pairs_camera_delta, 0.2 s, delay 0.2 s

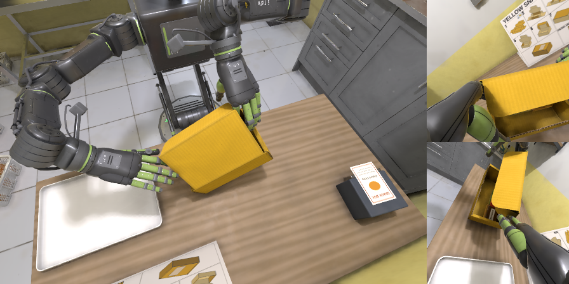R -204 82 527, 3 46 89, 100 1 -4, 31, tips 56 104 75, 29 146 94, 1 154 101, -18 144 97, -40 124 85. L 43 -73 496, -2 47 88, -47 -78 41, 96, tips 15 12 123, 24 -95 127, 4 -106 125, -13 -107 122, -28 -105 102. Base. Camera 1447, 1 -46 -89

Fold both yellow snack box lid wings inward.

R: position x=+8 y=-6 z=-3 rotation rx=-0.4 ry=+0.3 rz=-2.0 grip=+6 thumb thumb_x=-1 thumb_y=+1 thumb_z=-1 index index_x=+9 index_y=+12 index_z=-27 middle middle_x=+3 middle_y=+0 middle_z=+0 ring ring_x=+0 ring_y=+0 ring_z=+0 little little_x=+0 little_y=+1 little_z=-1 | L: position x=-6 y=+2 z=+4 rotation rx=+1.5 ry=+1.7 rz=+1.4 thumb thumb_x=+0 thumb_y=+0 thumb_z=+0 index index_x=+8 index_y=-11 index_z=-4 middle middle_x=+0 middle_y=+0 middle_z=+0 ring ring_x=+0 ring_y=+0 ring_z=+0 little little_x=+0 little_y=+1 little_z=+0 | base forward=+0 left=+0 turn_left=+0.0
